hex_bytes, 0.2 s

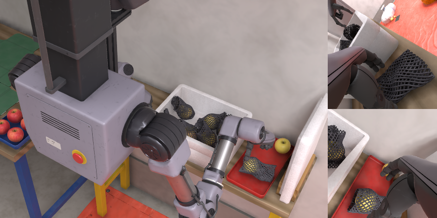R 372 1247 1115, 0 100 0, 64 0 77, 85, tips 14 -3 124, 25 96 125, 5 97 125, -11 40 66, -27 38 59. L -46 1335 1381, 16 97 20, -79 0 61, 82, tips 15 2 124, 25 -95 126, 5 -95 126, -11 -40 66, -27 -38 59. Base. Camera 1376, 2 69 73, 100 -3 0

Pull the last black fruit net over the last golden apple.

7F08178C28008008002B380B8327FF8017EC7FF8007EC80180080080080080080080080080080080080025B800800800800800800800800800800800800800800800800800800
